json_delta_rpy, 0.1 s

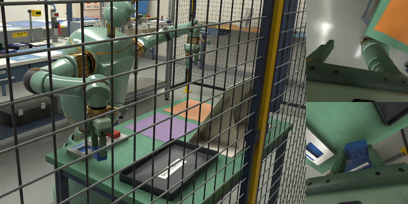R 482 -577 80, 1 0 -100, 86 -51 1, 51. L 414 392 176, 0 0 -100, 0 -100 0, 110. Base. Camera 1130 -1452 615, -43 84 -32, 88 47 3

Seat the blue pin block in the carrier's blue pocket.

{"right": {"position": {"x": -5.3, "y": 3.8, "z": 2.2}, "rotation": {"roll": 0.2, "pitch": -0.1, "yaw": -3.7}, "grip": 0.37}}
